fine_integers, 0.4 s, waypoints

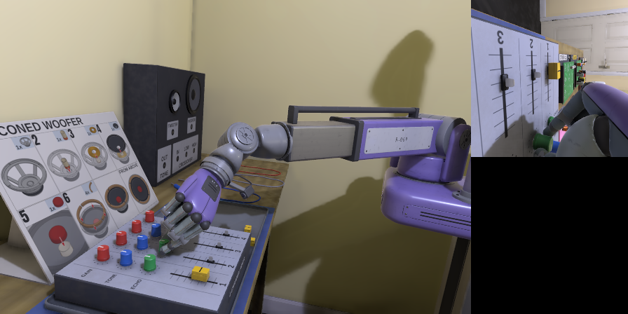R 472 680 67, 57 40 -72, -58 81 -1, 0, tips 15 34 122, 16 64 123, 7 33 70, -8 28 65, -17 32 56. Camera 172 1071 332, 42 -88 -22, -89 -44 7
47237,67998,6738,-7366,22724,2818,0,1462,3428,12173,1551,6430,12252,692,3286,7020,-800,2830,6528,-1691,3167,5646

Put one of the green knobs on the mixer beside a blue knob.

47292,67990,7517,-7370,22724,2813,1191,1584,2395,12180,1549,7283,12259,692,3487,7522,-753,2828,6882,-1735,3077,6345
